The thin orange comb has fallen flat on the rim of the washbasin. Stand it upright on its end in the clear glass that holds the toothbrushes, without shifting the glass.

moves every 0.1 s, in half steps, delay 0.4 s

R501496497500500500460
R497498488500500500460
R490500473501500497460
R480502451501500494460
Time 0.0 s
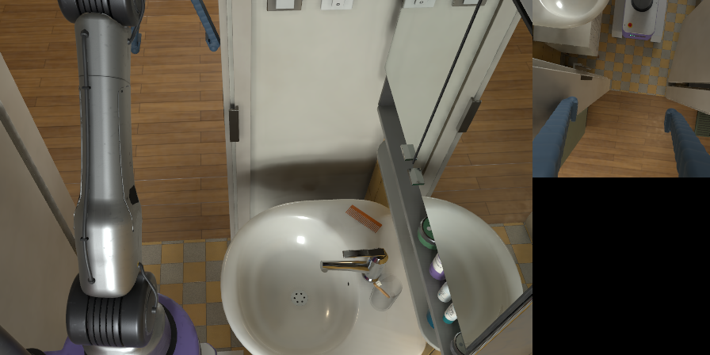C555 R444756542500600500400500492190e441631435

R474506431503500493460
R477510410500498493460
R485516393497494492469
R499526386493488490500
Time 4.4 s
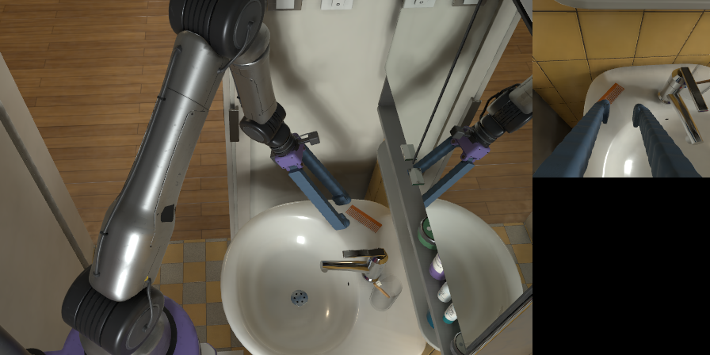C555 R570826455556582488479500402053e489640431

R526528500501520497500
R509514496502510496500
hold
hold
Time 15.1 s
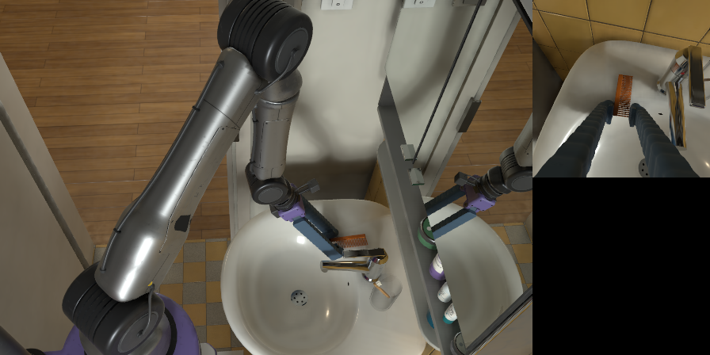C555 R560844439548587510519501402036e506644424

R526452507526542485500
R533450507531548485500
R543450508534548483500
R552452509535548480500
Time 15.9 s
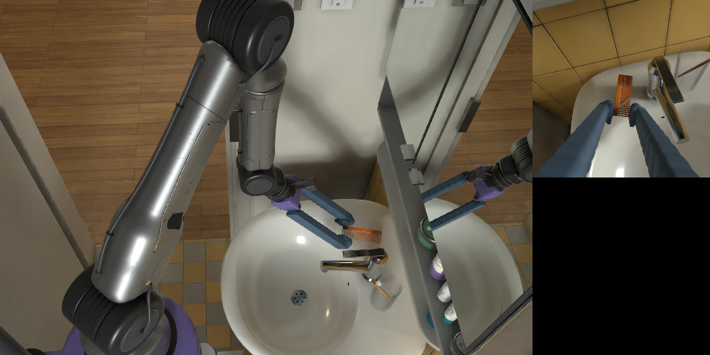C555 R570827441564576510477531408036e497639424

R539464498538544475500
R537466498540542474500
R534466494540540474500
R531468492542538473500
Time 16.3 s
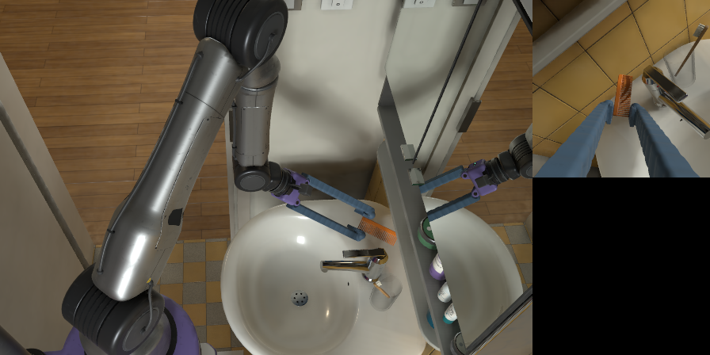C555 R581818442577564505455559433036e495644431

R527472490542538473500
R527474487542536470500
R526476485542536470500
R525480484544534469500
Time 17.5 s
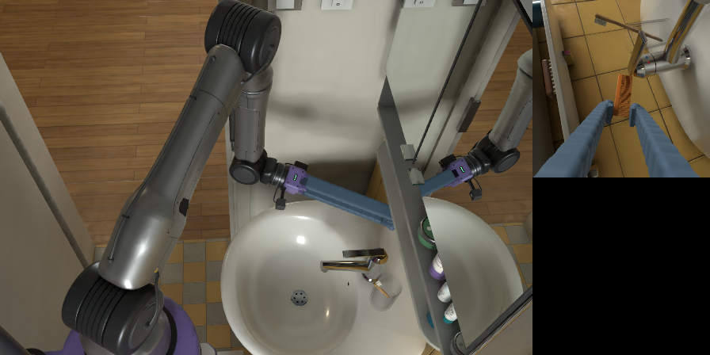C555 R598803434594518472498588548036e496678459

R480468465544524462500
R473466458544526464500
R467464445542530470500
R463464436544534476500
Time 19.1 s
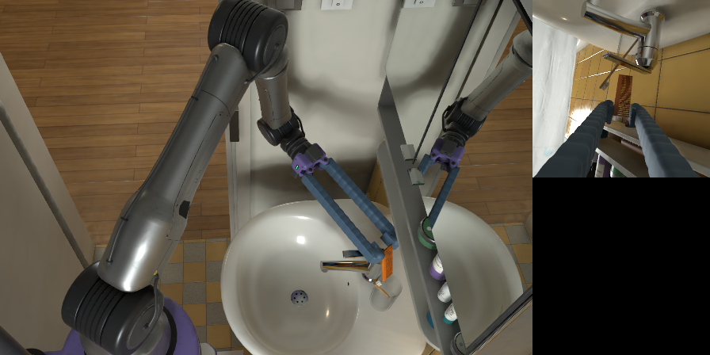C555 R583790405563520425576504565036e498667451

R511528488511520510500
R512536490513520508500
R512540490513518506500
R512542490513518506500
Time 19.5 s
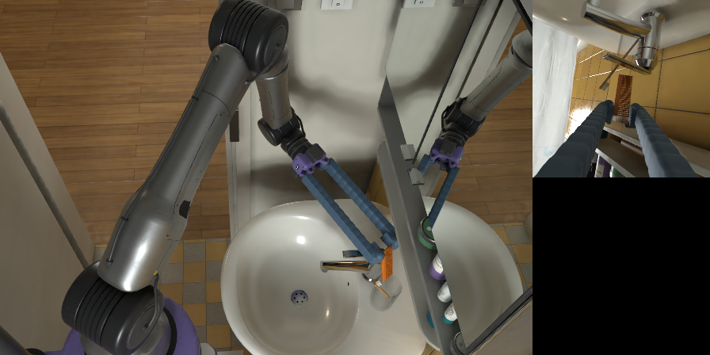C555 R584791405560522423578505563036e501667450

R511542488513518506500
R508542490512516504500
R506538491511514502500
R506534494510512501500
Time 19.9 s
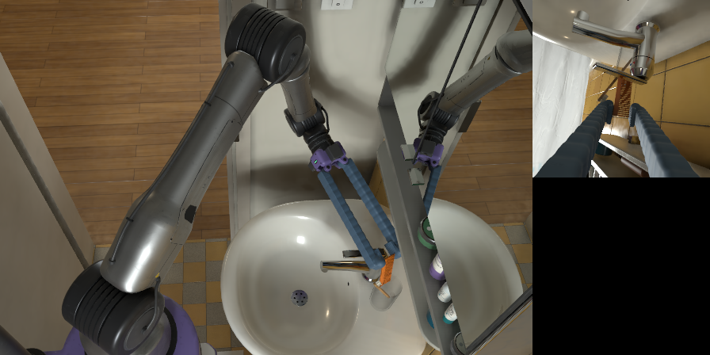C555 R586799403546533417587504550036e510671446

R504526495507510500500
R502518496506506501500
R501508497
hold
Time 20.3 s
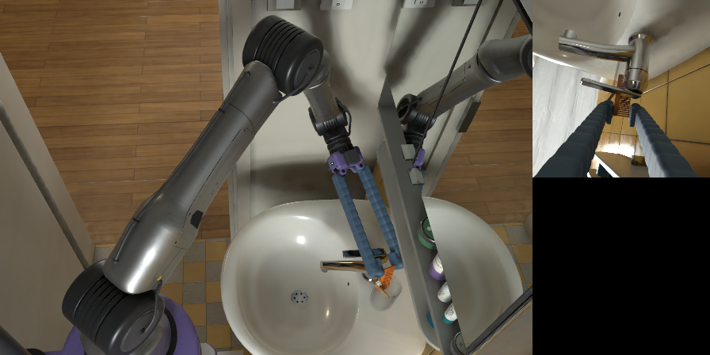C555 R588809401534541415592504538036e517676444

hold
hold
R501498497500502500515
hold
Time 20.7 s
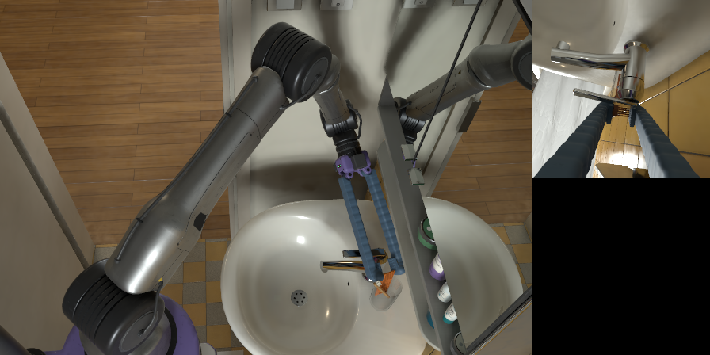C555 R589813400530543415594503535036e519677443

hold
hold
hold
hold
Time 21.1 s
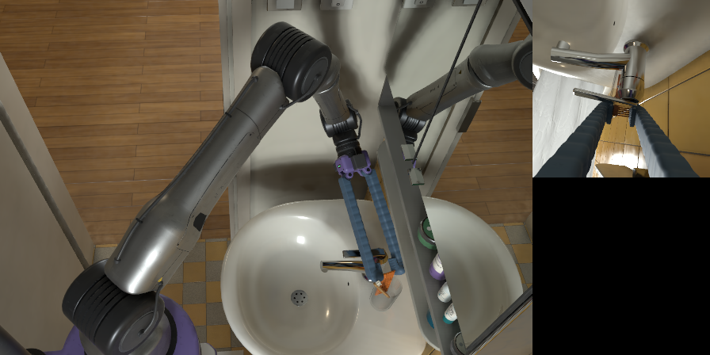C555 R589813400529544415594503534047e519677443

R498494501
R495484508500496500500
R493472514500494500500
R483460525500490500500
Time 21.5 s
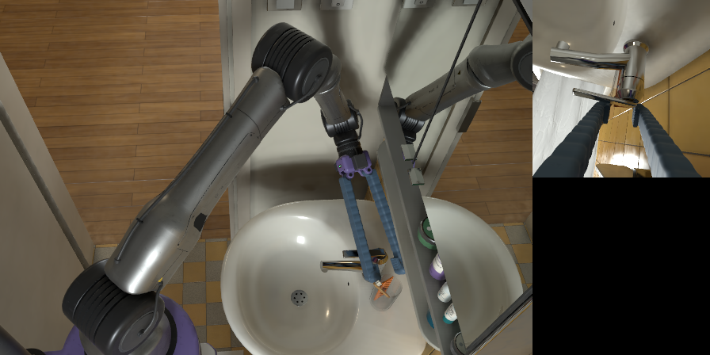C555 R589813400529544415594503534051e519677443

R473458532500484500500
R457460540500478500500
R446466542500476500500
R441472538500476500500
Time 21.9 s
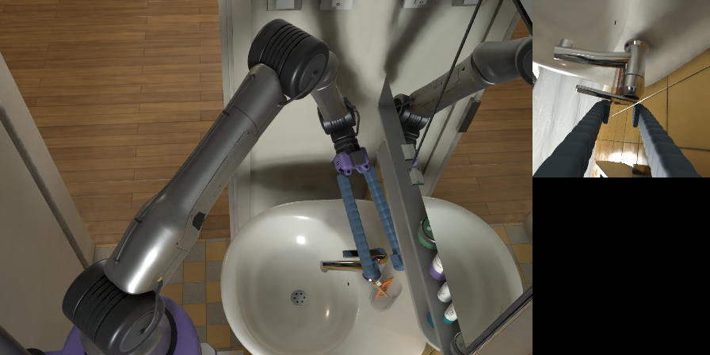C555 R587809403532544416593503537051e514672444

R443478533500478500500
R452482525501484502500
R465484516499490503500
R482490505
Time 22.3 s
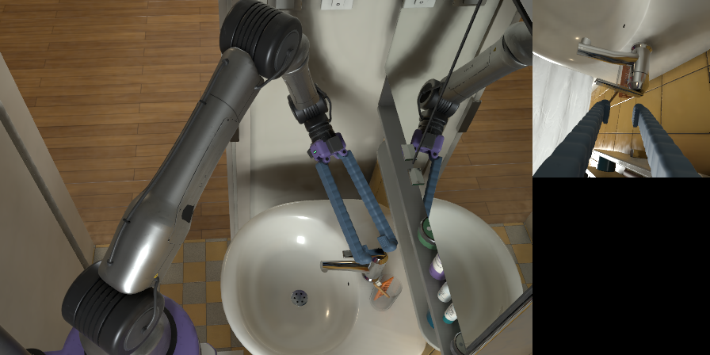C555 R578801412547543423585502553051e497661446

R494496499
R502498499500502500500
hold
hold
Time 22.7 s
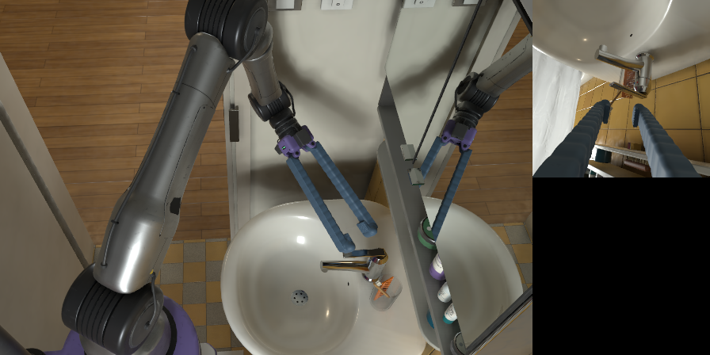C555 R568797417557543430577503564051e487655447

hold
hold
hold
hold
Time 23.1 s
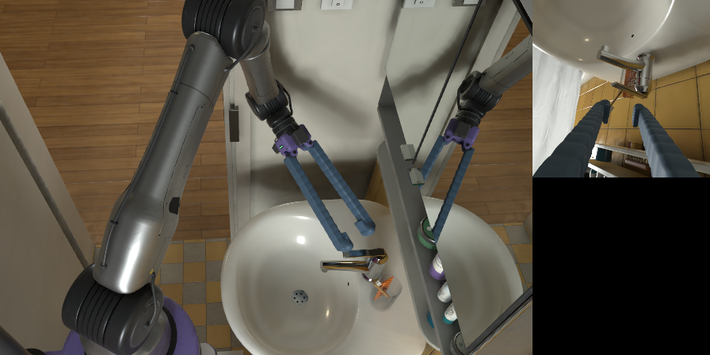C555 R568797417556543429578503563051e488655447

hold
hold
hold
hold
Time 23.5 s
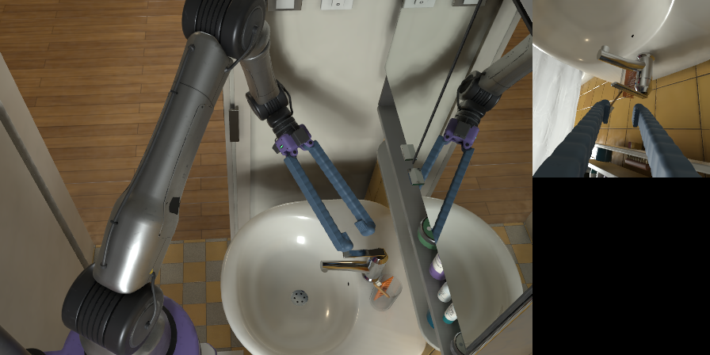C555 R568798417556543429578503563051e488656447

hold
hold
hold
hold
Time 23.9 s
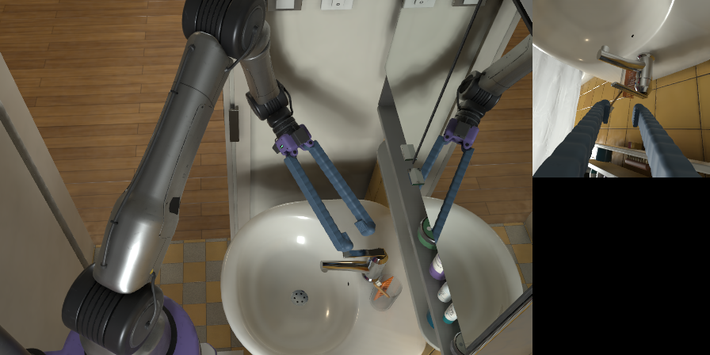C555 R568798417556543429578503563051e488656447

done
